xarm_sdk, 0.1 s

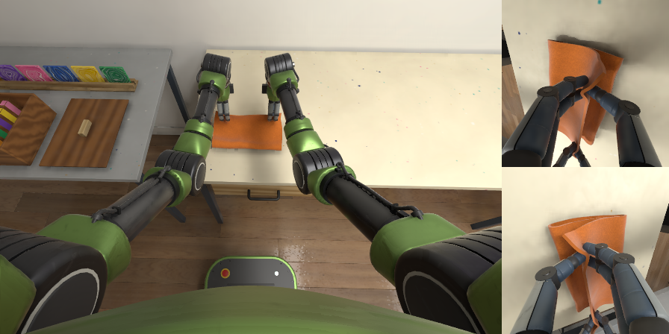R 686 -83 875, -28 1 -96, -96 4 28, 0, tips 0 -5 146, 12 5 147, -12 5 148. L 685 102 877, -28 -2 -96, 96 6 -28, 0, tips 0 9 145, 12 -4 147, -12 -6 148. Base. Head 0 63. Camera 99 0 1603, 45 0 -89, 0 -100 0
right.set_servo_cartesian([686.5, -83.1, 875.4, 163.9, -0.1, -92.1])
right.set_gripper_position(0)
right.move_thumb(0.0, -5.0, 145.6)
right.move_index(11.5, 4.7, 146.7)
right.move_middle(-11.5, 4.9, 147.6)
left.set_servo_cartesian([684.7, 101.9, 876.7, -163.9, 0.2, 93.6])
left.set_gripper_position(0)
left.move_thumb(0.0, 8.9, 144.7)
left.move_index(11.5, -3.9, 146.9)
left.move_middle(-11.5, -5.6, 147.6)
base.move(0.0, 0.0, 0.0)
head.move(0.1, 63.0)

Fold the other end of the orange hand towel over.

right.set_servo_cartesian([692.4, -83.0, 869.5, 162.3, -0.2, -92.1])
right.move_thumb(0.0, 26.2, 124.1)
right.move_index(11.5, -20.1, 132.7)
right.move_middle(-11.5, -22.1, 131.7)
left.set_servo_cartesian([690.6, 102.9, 869.9, -162.4, 0.1, 93.6])
left.set_gripper_position(3)
left.move_thumb(0.0, -21.3, 125.9)
left.move_index(11.5, 21.1, 131.8)
left.move_middle(-11.5, 20.9, 132.1)
base.move(-0.1, 0.0, 0.0)
